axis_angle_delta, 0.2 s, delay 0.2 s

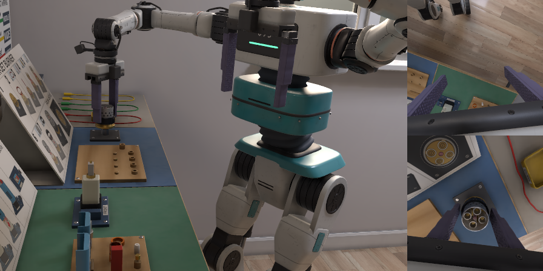R 410 -369 918, 0 0 -100, -93 -37 0, 66. L 439 221 1125, 0 0 -100, 0 100 0, 128. Base. Camera 1123 788 1323, -67 -68 -32, -73 68 8

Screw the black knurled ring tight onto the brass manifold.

right position: 0.0 0.0 0.0; rotation: 0.00 0.00 1.00 50.0
left position: 0.0 0.0 0.0
